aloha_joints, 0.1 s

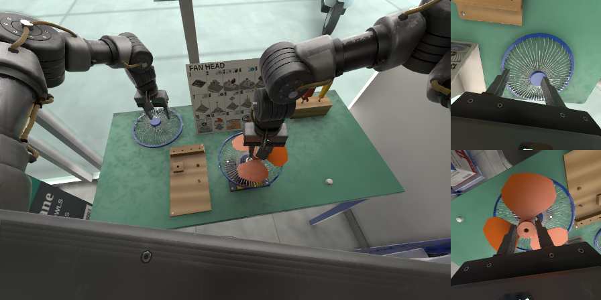R joints 102 8 -109 114 -69 4 10, 426 -63 202, 0 0 -100, -9 100 0, 38. L joints 93 28 -125 65 -60 16 -42, 622 345 109, -1 -1 -100, -13 99 0, 65. Torso joints 814. Camera 119 9 696, 53 6 -85, 11 -99 0
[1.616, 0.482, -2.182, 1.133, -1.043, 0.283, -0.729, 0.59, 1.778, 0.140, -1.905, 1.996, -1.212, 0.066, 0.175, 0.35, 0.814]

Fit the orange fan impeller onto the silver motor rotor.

[1.576, 0.472, -2.199, 0.973, -1.034, 0.339, -1.006, 0.59, 1.772, 0.103, -1.897, 1.977, -1.211, 0.067, 0.194, 0.26, 0.814]
